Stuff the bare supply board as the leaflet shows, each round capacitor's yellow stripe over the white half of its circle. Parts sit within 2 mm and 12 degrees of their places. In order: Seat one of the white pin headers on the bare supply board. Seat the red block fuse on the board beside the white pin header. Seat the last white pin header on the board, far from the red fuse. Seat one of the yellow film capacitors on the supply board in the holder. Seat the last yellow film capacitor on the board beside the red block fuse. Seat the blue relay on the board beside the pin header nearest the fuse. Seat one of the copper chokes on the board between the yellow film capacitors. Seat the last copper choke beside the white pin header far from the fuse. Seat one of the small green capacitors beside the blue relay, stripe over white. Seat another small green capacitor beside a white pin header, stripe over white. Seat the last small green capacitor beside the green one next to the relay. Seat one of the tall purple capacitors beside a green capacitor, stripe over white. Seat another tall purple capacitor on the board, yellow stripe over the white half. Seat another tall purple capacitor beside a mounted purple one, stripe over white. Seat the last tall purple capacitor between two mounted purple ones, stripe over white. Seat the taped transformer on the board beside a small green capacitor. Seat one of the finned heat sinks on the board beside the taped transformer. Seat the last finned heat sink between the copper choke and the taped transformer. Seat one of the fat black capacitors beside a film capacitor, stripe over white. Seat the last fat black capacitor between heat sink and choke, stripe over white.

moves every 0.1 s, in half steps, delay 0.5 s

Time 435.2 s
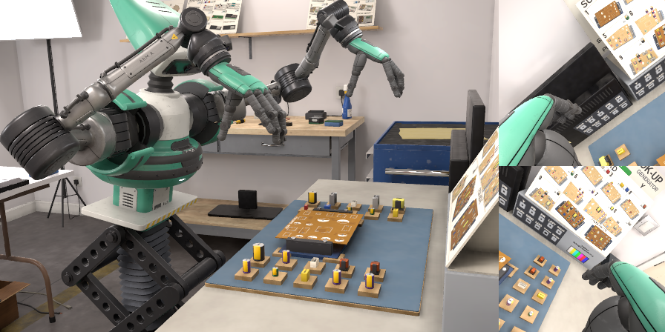C512 R502532483500600500592500460096t515488623i521606624m504606625r487607622l472604602e416529457 L578520570501600500408501540096t515512623i521394624m504394625r487393622l472396602e535518649

hold
R500504500e504508499 L500506500e502512495
R502518499e511528496 L502520499e512540487
R504534499501500502500e519548493 L504536499501500502500e520564480
R506546498e524564491 L505548496e523578477
R504554499e519566493 L505554496e523582481
R500556500e512562493 L502556499e522578484
R498546501e516558492 L498546501e520570484
R500542500e523560492 L498540501501500502500e521566482
R500542500501500502500e523560492 L500542500e521564482
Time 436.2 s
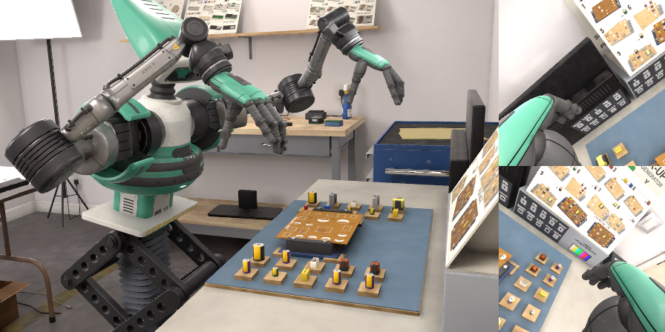C512 R503538483500600501592500460096t515488623i521606624m504606625r487607622l472604602e418535456 L579526570500600500408500540096t515512623i521394624m504394625r487393622l472396602e538526647

R500542500e524560491 L500542500e521566482
R498542501500500500500e524562491 L498542501e520568480
R498538501e524560491 L496536501e519556487
R496532501e531558491 L497530503499500498500e516540496
R494522502499500498500e542556491 L495520504e515528499
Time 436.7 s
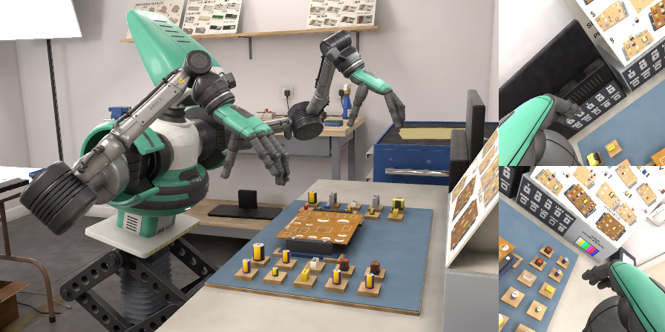C512 R503552483500600501592500460096t515488623i521606624m504606625r487607622l472604602e423552454 L579541570499600500408499540096t515512623i521394624m504394625r487393622l472396602e544546642

R495508504e536540493 L494506502499500498500
L496496501
R498494501
hold
R500504500
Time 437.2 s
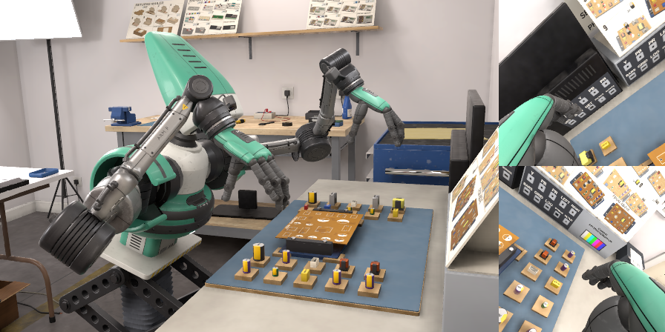C512 R503563483500600500592500460096t515488623i521606624m504606625r487607622l472604602e432572451 L579552570500600500408500540096t515512623i521394624m504394625r487393622l472396602e550564639

hold
B495500501
B482499504
B467498508
B458497510
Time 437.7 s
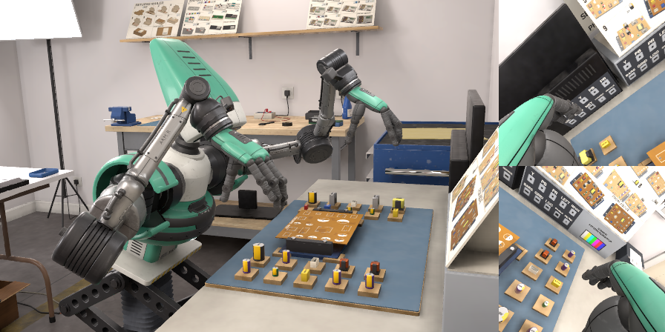C512 R502563483501600500592500460096t515488623i521606624m504606625r487607622l472604602e434573451 L578551570501600499408501540096t515512623i521394624m504394625r487393622l472396602e550564639

B461497510
B473498507
hold
hold
hold
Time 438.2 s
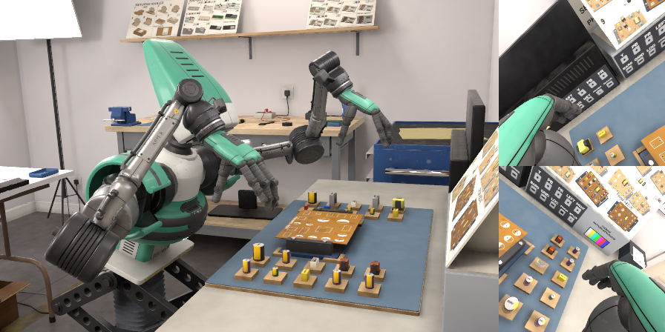C512 R496563487500600501592500462096t515488623i521606624m504606625r487607622l472604602e429573454 L570552576500600500408500538096t515512623i521394624m504394625r487393622l472396602e543564643

hold
hold
hold
hold
hold
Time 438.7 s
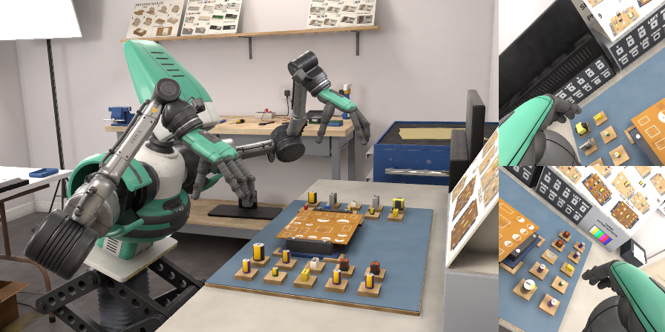C512 R488563492500600501593500463096t515488623i521606624m504606625r487607622l472604602e420573457 L561552581500600500407500537096t515512623i521394624m504394625r487393622l472396602e530564649

hold
hold
hold
Li499500500m500510500r500504501
Li497500500m500534493r500524499l501512505
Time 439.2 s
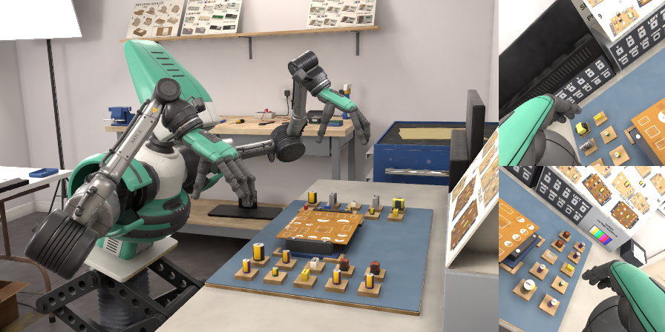C512 R488563492500600500593500463096t515488623i521606624m504606625r487607622l472604602e420573457 L561551581501600500407501537096t515512623i521394624m504394625r487393622l472396602e530564649

Li495500500m501555471r501558481l504543504
Li495500500m502549457r502559455l507563480
Lm502527462r503538450l506550456
Lm501508480r501510465l503522458
Lm500502492r501501486l500502476
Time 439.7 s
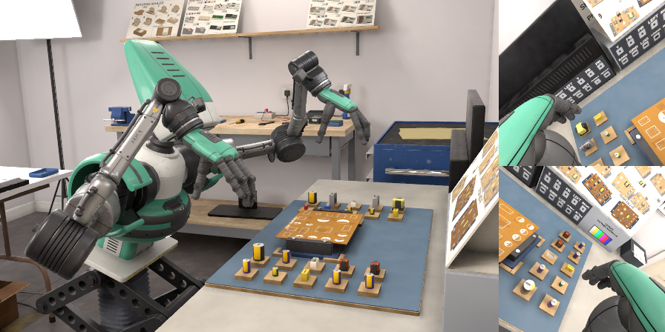C512 R488563492500600500593500463096t515488623i521606624m504606625r487607622l472604602e420573457 L561551581501600500407501537096t515512623i521394624m504400625r488396622l472396602e531564649

Lm500500495
Lm500500496r500500498l500499497
Ri499500500m500491500r500498500 Ll501499498
Ri497500500m500470494r500475500l501490505
Ri495500500m501447474r501445484l504460505
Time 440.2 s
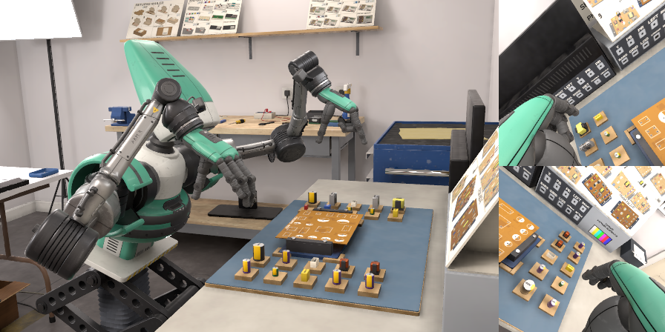C512 R488563492500600500593500463096t515488623i521606624m504606625r487607622l472604602e420573457 L561551581501600500407501537072t515512623i515395624m506457578r490460568l479462564e531564649

Ri495500500m502449453r502441459l507438483
Rm502470457r502462446l506448457
Rr501487462l503476456
Rr501499484l500498473
Rm500500498l500500493
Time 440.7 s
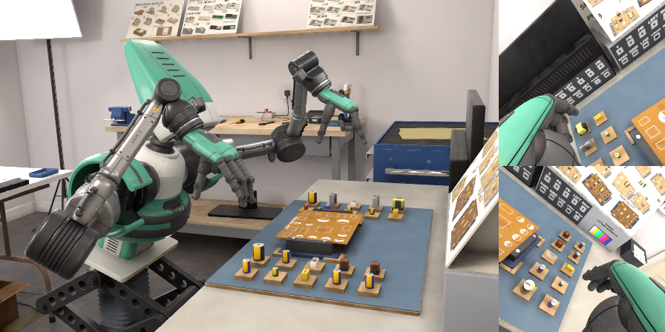C512 R488563492500600500593500463092t515488623i519606624m504585622r487591622l472598605e420573457 L561551581501600500407501537072t515512623i515395624m506457575r490460566l479461560e531564649

Rr500500498l501500498
R504502501500494500500t500505502i500490502r500500499l501500498 L501502502500506500500t500495502i500510502
R515506501500484500500t500510502i500484502e487496500 L505510507500516500500t500490502i500516502e494502525
R530510502500470500500t500511501i500484501e481492501 L509518514500530500500t500489501i500516501e488502549
R542512504499456498500t500512500i500489500e485496499 L511524519499542498500t500488500i500511500e483508559
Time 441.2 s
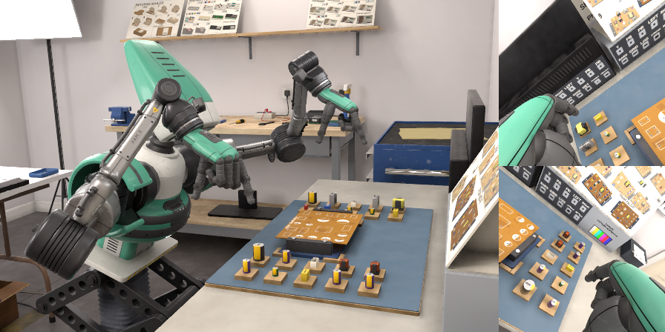C512 R488563492500600500593500463072t515488623i515605624m506543575r490540567l478539562e420573457 L561551581501600500407501537072t515512623i515395624m506457575r490460566l479461560e531564649

R550516503499448498500t500510500i500489500e503506501 L515530522497552499500t500490500i500511500e485522552
R558520502501442497500t500511500i500488500 L517534524498558501500t500489500i500512500e487532541
R563522503501438497500t500511500i500489500 L520538525498562501500t500489500i500511500e488534532
R563522503499438498500t500510500i500495500 L520548525498562501500t500490500i500505500
R563522503499438498500t500510500i500495500 L518554525498562501500t500490500i500505500
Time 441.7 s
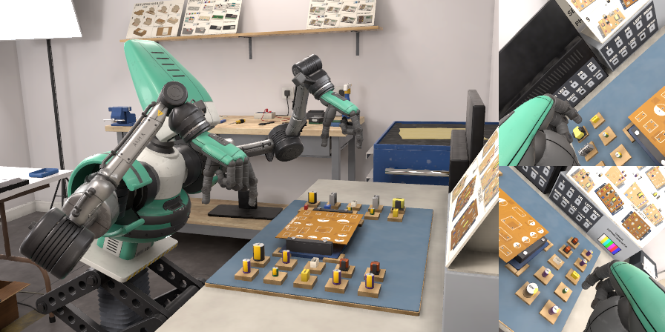C512 R492565492500600500598500479053t515498625i515589626m506544574r490540566l479539560e419573457 L562554583501600500414501551053t515502625i515411626m506457575r490460566l479461560e529564654

R561532503502436499500t500498500i500498500 L516566526498564501500t500502500i500502500
R561544503501436497500t500502499i500492499m500500499r500500499l500500499 L518574525497564499500t500498499i500508499m500500499r500500499l500500499
R563562503501438497500t500502500i500499500m501500500r500501500l500501500 L518578525497562499500t500498500i500501500m500499500l500500499
R561566503501440497500t500505500m500500501r500501500l500501500 L518570525500560500500t500495500l500501500
R555556504499442498500t500505500m500500501r500500501l500500501 L517556524500558500500t500495500m500500501l500500501
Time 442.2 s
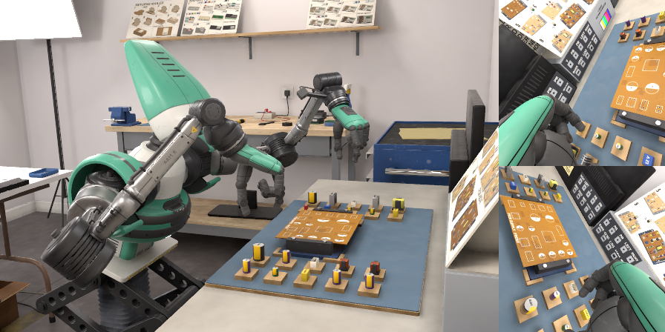C512 R509570493501600501594499535030t515514625i515575626m506544574r490540566l479539560e427577458 L567565589501600499455501589030t515485625i515425626m506457574r490460566l479461560e526572665

R548538502499450498500i500496499m499500500r500499500l500499500 L513540519500550500500i500504499m500500499l501500500
R537524501499462498500i499500500 L510526516500538500500i499500500m500501500r500500501l500499500
R524514502499476498500i500501500 L505514509500526500500i500499500m501500500
R509504501499488498500 L501504504499512498500i500498500m500500501
Ri500501500
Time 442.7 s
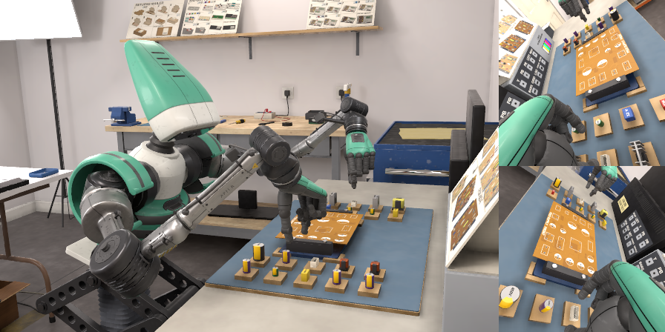C512 R526585494501600503559497581024t515519625i515572626m507543574r490541566l479540560e445585463 L572584596499600497511503599024t515481625i515428626m506456574r490460565l479461559e524582665

Ll500501500
hold
hold
L497504503
L493512505500498500500
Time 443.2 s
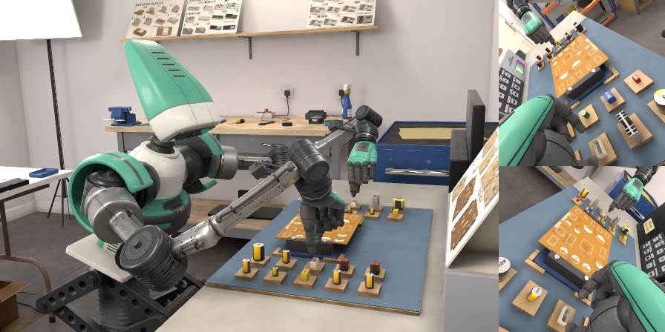C512 R533590494501600503536497593021t515521624i515572625m506543574r490540566l479539560e456586469 L574590599499600497537503593021t515478624i515428625m506457574r490460566l478460560e526583660

L495520504
L499526503
L500524500e493506511
L500520500
L498510501
hold
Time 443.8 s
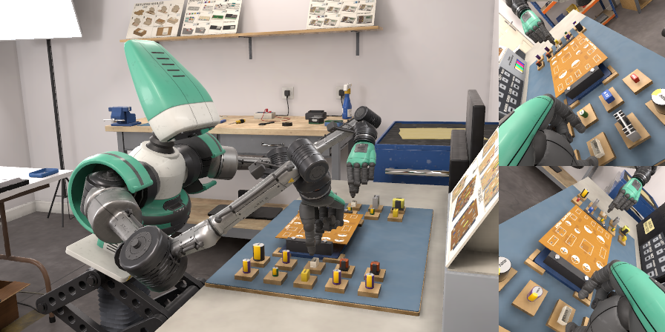C512 R533590494501600503536497593021t515521624i515572625m506543574r490540566l479539560e456586469 L573591599499600497536503593021t515478624i515428625m506457575r490460566l478461560e526584662

hold
hold
hold
L500500500t500497500i500502500
L500502500499500498500t500495500i500504500
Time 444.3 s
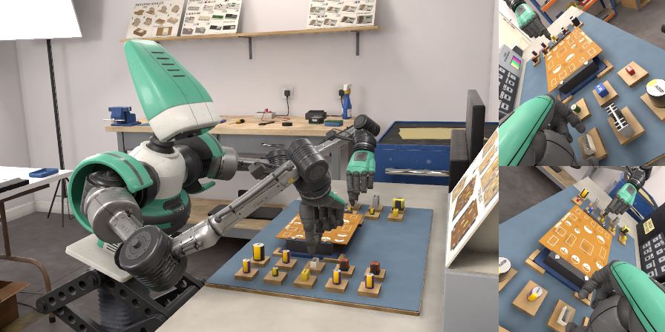C512 R533589494501600503536497593021t515521624i515572625m506543574r490540566l479539560e456586469 L573597600499600497536503593021t515478624i515428625m506457575r490460566l478461560e524586664

L499504498
Lt500496500i500504500
Lt499496500i499504500
Lt499496500i499504500
Lt500496500i500504500
Lt500501500i500501500
Lt501496499i501504499m500500499r500500499
L500496500t501492498i501509498m500500497r500500497l501499498
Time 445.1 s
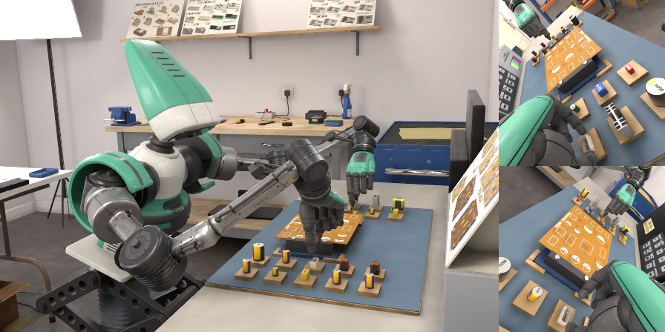C512 R533590494501600503536497593021t515521624i515572625m506543574r490540566l479539560e456586469 L573597599500600497536503593015t516474624i516432625m506457575r490460566l478461560e524586664

L500480500t501488497i502511497l501499497
L497464499m500500497r500500497
L482450485t501488497i502511497m500500497r500500497l501500497
L463444469i501511497m500500497r500500497
L441462449m500500497r500500497l500500498
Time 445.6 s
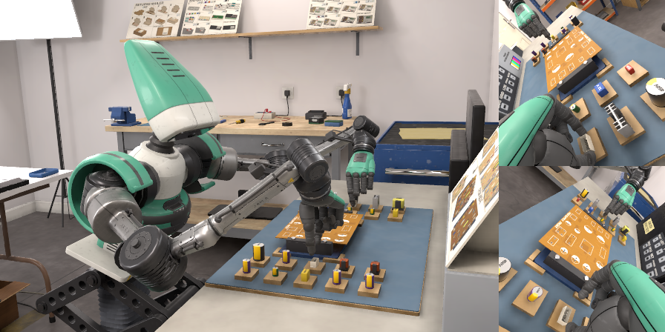C512 R533589494501600503536497593021t515521624i515572625m506543574r490540566l479539560e456586469 L573597599500600497536503593011t515471624i515434625m506457574r490460566l478461560e524586664

L422486433m500500497r500500497l500500498
R500500500 L413498425e501510496
L412500423m500500497r500499497l500499498
L412502423
L416506426m500500497l500499498
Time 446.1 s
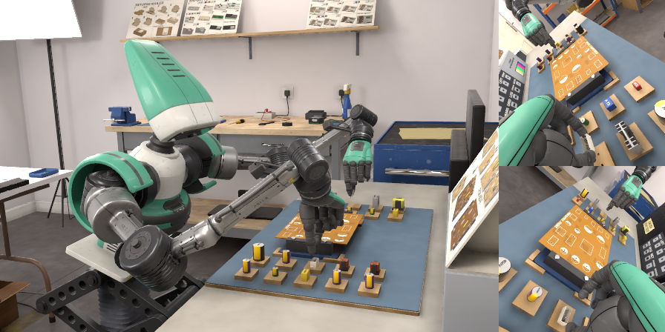C512 R533589494501600503536497593021t515521624i515572625m506543574r490540566l479539560e456586469 L568586595500600496536503593009t515470624i516436625m506456569r490460561l479460555e526584662

L433510444
L454512461m500499498r500499499l500499499
L476508481
hold
L500500500m500499500r499498499
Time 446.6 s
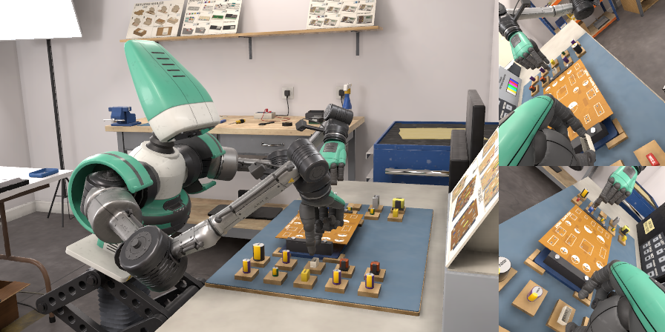C512 R533590494501600503536497593021t515521624i515572625m506543574r490540566l479539560e456586469 L547586576500600497536503593009t515470624i515436625m506456565r490460557l478460552e527586659

hold
L500500500
L500504500
L500508500501498497500
L500508500
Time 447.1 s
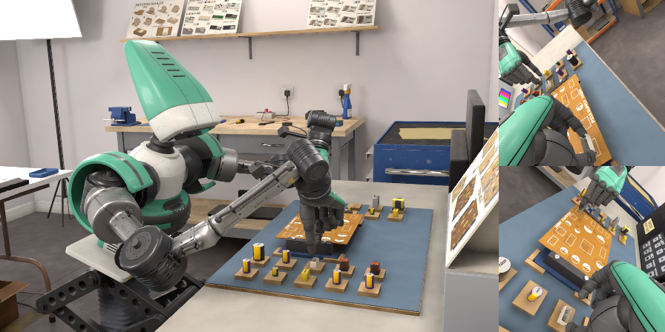C512 R533590494501600503536497593021t515521624i515572625m506543574r490540566l479539560e456586469 L536588567500600497536503593009t515470624i515436625m506455563r490459556l478458551e527588655

L500506500
L501508502
L501508502
hold
hold
hold
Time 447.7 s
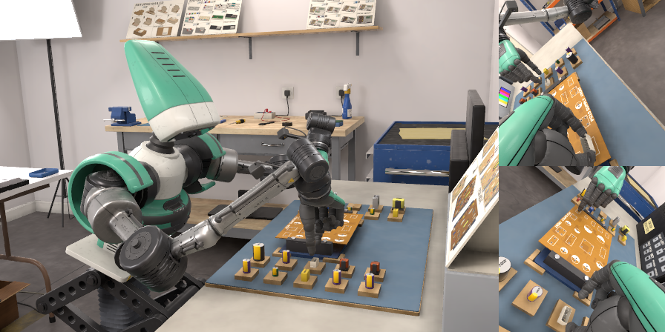C512 R533590494501600503536497593021t515521624i515572625m506543574r490540566l479539560e456586469 L536590567501600497535502594010t515470624i515436625m506455563r490457556l478458551e527589655

R497518499500502500500 L498502501t501494499i501505499
R495536498503504501500 Lt500499500i500501500
R495536498 L499502498t500501500i500499500
R497522499 L499498498t500502500i500499500
R500510500 L498486501t500502500i500498500
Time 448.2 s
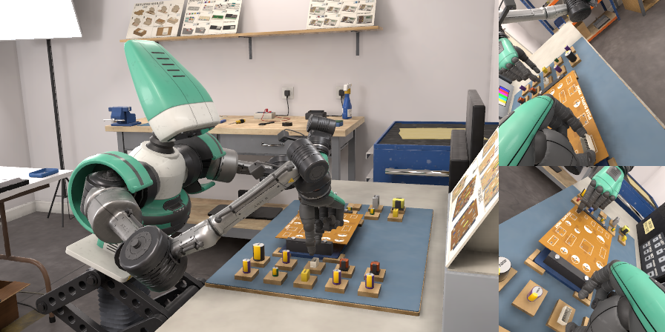C512 R533590494501600503536497593021t515521624i515572625m506543574r490540566l479539560e456586469 L536591567501600497535502594010t515470624i515436625m506455563r490457556l478458551e527589656

L499474504t500503500i500497500
L502466516
L504464535t500502500m500501505r500501502l500500503
L507478559m500501506r500502506l500501504e487486545
L507496578t500501500m500500506r500501505l501502506
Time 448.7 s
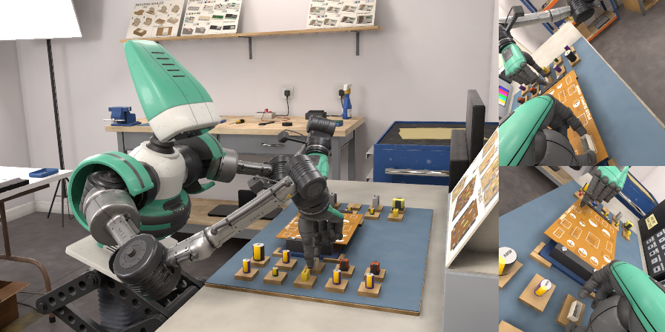C512 R532597494501600504538496593021t515521624i515572625m506543574r490540566l479539560e453589468 L536591567501600497535502594013t515472625i515434626m506455563r490457556l478458551e527589656

L507524585499502503500m500500503r501502504l501501503
L507544583m500500502r501502504
L505548566m500500502l500500502
L504540545m500500502r500500502
L502528523m500500502r499499502l500501503
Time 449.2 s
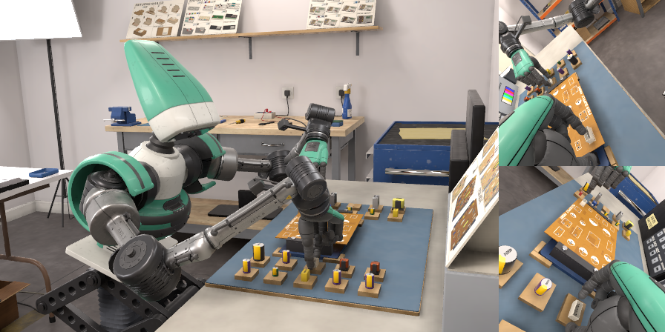C512 R532597494501600504538496593021t515521624i515572625m506543574r490540566l479539560e453590468 L537584576501600497535502594016t515475625i515431626m506456568r490459560l478459554e526586660

L500520506m500500502
L500510500m500500502
hold
Lm500500502
hold
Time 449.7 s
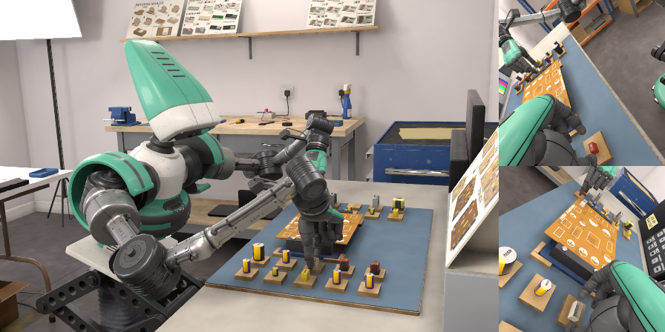C512 R532597494501600504538496593021t515521624i515572625m506543574r490540566l479539560e453590468 L539595594500600496536503593017t515475625i515431626m507456571r491461564l478460558e515588678

Lt500496500i500503500
L500502500t500494500i500505500
L500504500i500506500
Lt500495500i500506500
Lt500495500i500506500
Lt500495500i500506500
Lt500495500i501506500
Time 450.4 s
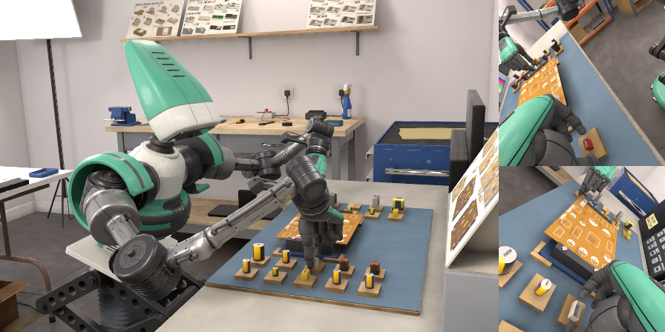C512 R532597494501600504538496593021t515521624i515572625m506543574r490540566l479539560e453590468 L539597594500600497536503593016t515475625i515431626m507456574r490460566l478461560e514589680

Lt500498499i500503499
Lt500493497i501507497m500501498r500500499l501500499
Lt501489496i502511496m500500497r500500497l501500497
L498496501t501488496i502512496
L498482501m500500497r500500497l501500497
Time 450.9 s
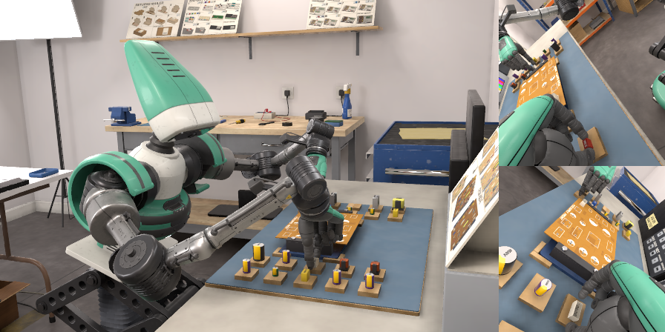C512 R532597494501600504538496593021t515521624i515572625m506543574r490540566l479539560e453590468 L539597594500600497536503593004t515467625i515440626m507456574r490460566l478461560e513589680

L501464496m500500497r500500497l501499498
L504450482m500500497l501499498
L505446462m500500497r500500497l500500498
L509464437
L512488417t502489497m500500497r500499497l500500498
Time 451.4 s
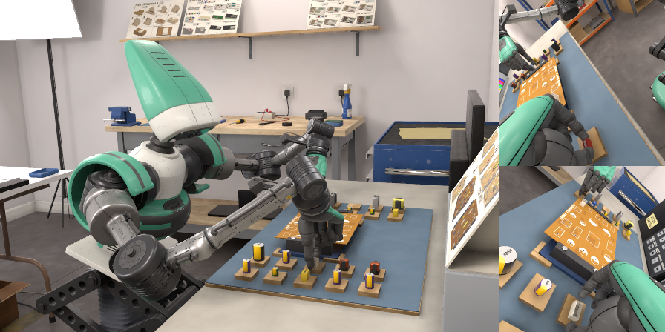C512 R532597494501600504538496593021t515521624i515572625m506543574r490540566l479539560e453590468 L539597594500600497536503593002t515466624i516441626m507456572r490460563l479461557e513589680

L513502408e536496425
Re496494495 L512506410m500500497r500499498l500499498e528494430
L508510429
L506514451m500499497r500499499
L504510475
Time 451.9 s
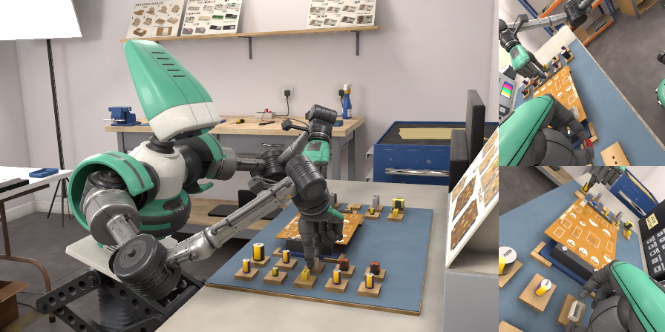C512 R532597494501600504538496593021t515521624i515572625m506543574r490540566l479539560e453590468 L540586586500600497536503593002t515466624i516442625m507456568r490460560l479460554e522587669

Lr500499499l500499499
hold
hold
Lr499498499
Rt500502500i500497500
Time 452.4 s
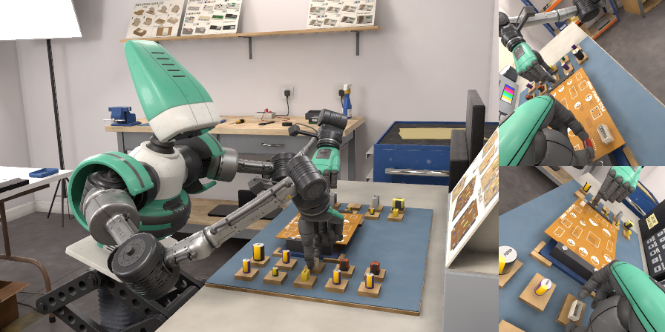C512 R532597494501600504538496593021t515521624i515572625m506543574r490540566l479539560e453589468 L543588565500600497536503593002t515466624i516442625m507456564r490459557l478459552e529587652

R500502500t500505500i500495500 L501502502500498500500
R498504501 L501506502501496502500
Rt500504500i500495500 L500508500
Rt500504500i500495500 L500508500
Ri500495500 L500506500
Rt499504500i500494500 L498506501
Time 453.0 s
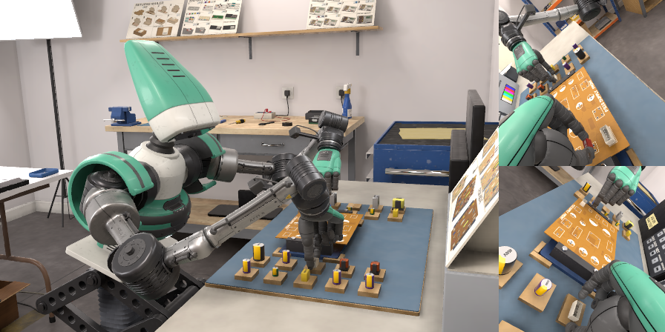C512 R532597494501600504538496593020t516522624i515571625m506543574r490540566l479539560e453589468 L544589565500600497536503593003t515466624i516442625m507455563r490457555l478458551e529587652

Rt499500500i500497499
Rt500505499i500494498m500500499r500501499l500501499
Rt501509497i501490496m501500497r500500497l501500498
Rt501512497i501489497l501501497
R500496500i502489497m500500497r500500497 L500500500t501491497i501508497
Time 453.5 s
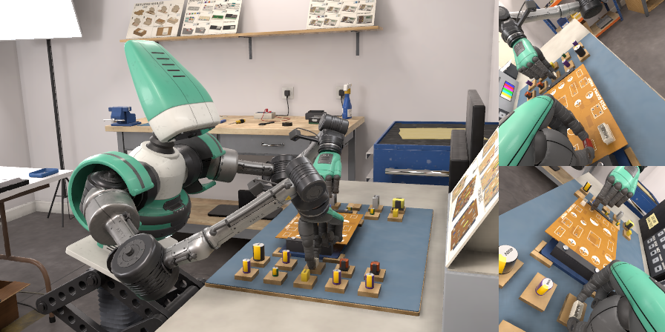C512 R532597494501600504538496593011t516528624i516565626m506543574r490540566l479539560e453589468 L544591565499600497534503594003t515466624i516442625m507455563r490457555l478458551e528588652

R500482500m500500497r500500497l501500497 L500502500t500497499i500503499
R499464503m500500497r500500497l500500498 L500504500t500501500i500499500
R492448520497500499500m500500497r500500497l500500498 Lt500501500i500499500
R485446542m500500497r500500497l500500498 Lt500502500i500498500
R477464572 L498490501t500502500i500498500
